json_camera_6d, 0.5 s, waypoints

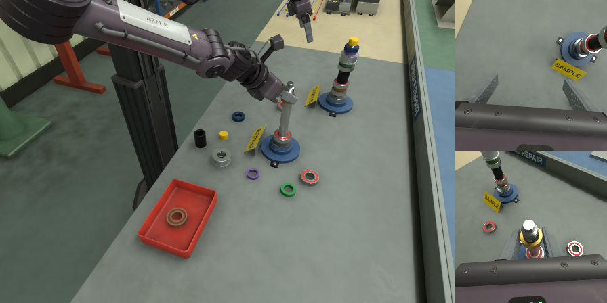R 158 -149 783, 71 22 67, 41 64 -64, 36. L 279 -429 1063, 36 65 67, 2 71 -70, 110. Base. Camera 1477, -1 -70 -71
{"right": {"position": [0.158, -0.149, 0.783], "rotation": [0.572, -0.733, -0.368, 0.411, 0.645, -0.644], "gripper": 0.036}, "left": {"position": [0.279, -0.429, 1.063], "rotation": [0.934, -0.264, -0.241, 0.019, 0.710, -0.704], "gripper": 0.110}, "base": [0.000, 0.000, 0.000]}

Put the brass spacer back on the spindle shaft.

{"right": {"position": [0.159, -0.077, 0.855], "rotation": [0.576, -0.731, -0.366, 0.410, 0.646, -0.644], "gripper": 0.000}, "left": {"position": [0.280, -0.429, 1.063], "rotation": [0.934, -0.264, -0.241, 0.019, 0.709, -0.705], "gripper": 0.110}, "base": [0.000, 0.000, 0.000]}
